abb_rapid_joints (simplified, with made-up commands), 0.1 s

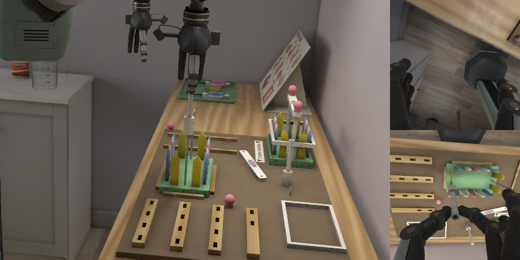R joints 137 58 -124 133 -75 22 84, 398 -264 295, 1 6 -100, 22 97 7, 6, tips 0 -13 144, 23 78 145, 0 11 146, -23 78 145. L joints 144 74 -145 120 -81 10 -140, 407 425 228, 0 0 -100, 0 -100 0, 126, tips 0 76 145, 23 -74 147, 0 -74 147, -23 -74 147. Torso joints 803. Base. Camera 21 -1534 631, 28 91 -32, 96 -27 7
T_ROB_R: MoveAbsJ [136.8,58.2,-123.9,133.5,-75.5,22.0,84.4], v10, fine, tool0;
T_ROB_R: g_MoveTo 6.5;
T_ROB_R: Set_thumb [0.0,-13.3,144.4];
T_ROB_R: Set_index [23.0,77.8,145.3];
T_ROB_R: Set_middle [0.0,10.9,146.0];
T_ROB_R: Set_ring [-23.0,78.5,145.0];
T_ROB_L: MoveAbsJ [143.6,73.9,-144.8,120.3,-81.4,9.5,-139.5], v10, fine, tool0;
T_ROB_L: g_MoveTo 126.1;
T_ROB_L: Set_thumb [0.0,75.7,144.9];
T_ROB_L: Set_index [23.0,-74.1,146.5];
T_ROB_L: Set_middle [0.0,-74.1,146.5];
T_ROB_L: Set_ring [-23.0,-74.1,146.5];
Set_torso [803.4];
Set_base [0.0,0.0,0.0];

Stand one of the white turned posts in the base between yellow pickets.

T_ROB_R: MoveAbsJ [134.6,58.3,-124.6,133.6,-74.3,19.4,84.5], v100, fine, tool0;
T_ROB_R: g_MoveTo 0.0;
T_ROB_R: Set_thumb [0.0,-2.9,140.4];
T_ROB_R: Set_index [23.0,77.7,145.3];
T_ROB_R: Set_middle [0.0,-5.3,138.9];
T_ROB_R: Set_ring [-23.0,78.4,145.1];
T_ROB_L: MoveAbsJ [143.6,73.9,-144.8,120.2,-81.4,9.5,-139.5], v10, fine, tool0;
